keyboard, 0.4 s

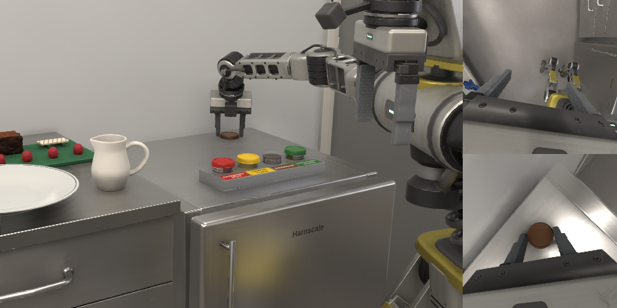R 11 499 1990, 0 94 35, 100 0 1, 53. L 192 207 892, 0 100 0, -19 0 98, 110. Base. Camera 516, 1 27 96, 100 -3 0

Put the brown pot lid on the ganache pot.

R> d2 r7 s5 x3
